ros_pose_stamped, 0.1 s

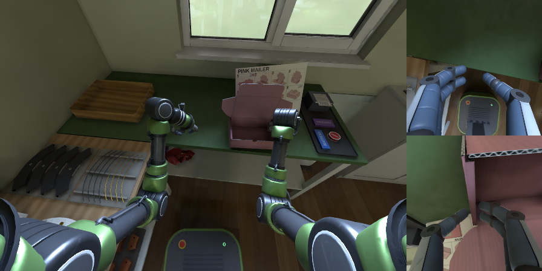R 631 -377 77, 52 3 -85, 2 100 4, 19, tips 0 -19 145, 12 17 146, -12 17 146. L 565 87 128, 34 5 -94, 0 -100 -5, 29, tips 0 24 145, 12 -23 147, -12 -23 147. Base. Head 0 52. Camera 109 -1 687, 61 0 -79, 0 -100 0
right_pose: {position: {x: 0.6311, y: -0.3774, z: 0.0771}, orientation: {x: 0.016, y: 0.962, z: 0.018, w: 0.272}}
right_gripper: {position: 0.0186}
right_thumb: {thumb_x: 0.0000, thumb_y: -0.0191, thumb_z: 0.1446}
right_index: {index_x: 0.0115, index_y: 0.0165, index_z: 0.1462}
right_middle: {middle_x: -0.0115, middle_y: 0.0166, middle_z: 0.1462}
left_pose: {position: {x: 0.5654, y: 0.0866, z: 0.1280}, orientation: {x: -0.984, y: 0.004, z: -0.174, w: 0.026}}
left_gripper: {position: 0.0294}
left_thumb: {thumb_x: 0.0000, thumb_y: 0.0238, thumb_z: 0.1453}
left_index: {index_x: 0.0115, index_y: -0.0228, index_z: 0.1470}
left_middle: {middle_x: -0.0115, middle_y: -0.0227, middle_z: 0.1466}
base: {forward: 0.0000, left: 0.0000, turn_left: 0.000}
head: {pan: 0.001, tilt: 0.909}

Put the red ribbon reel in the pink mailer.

right_pose: {position: {x: 0.6306, y: -0.3848, z: 0.1031}, orientation: {x: 0.029, y: 0.959, z: 0.026, w: 0.281}}
right_gripper: {position: 0.0274}
right_thumb: {thumb_x: 0.0000, thumb_y: -0.0227, thumb_z: 0.1445}
right_index: {index_x: 0.0115, index_y: 0.0211, index_z: 0.1461}
right_middle: {middle_x: -0.0115, middle_y: 0.0218, middle_z: 0.1462}
left_pose: {position: {x: 0.5654, y: 0.0866, z: 0.1279}, orientation: {x: -0.985, y: 0.004, z: -0.173, w: 0.026}}
left_gripper: {position: 0.0300}
left_thumb: {thumb_x: 0.0000, thumb_y: 0.0235, thumb_z: 0.1457}
left_index: {index_x: 0.0115, index_y: -0.0226, index_z: 0.1470}
left_middle: {middle_x: -0.0115, middle_y: -0.0229, middle_z: 0.1465}
base: {forward: 0.0000, left: 0.0001, turn_left: 0.000}
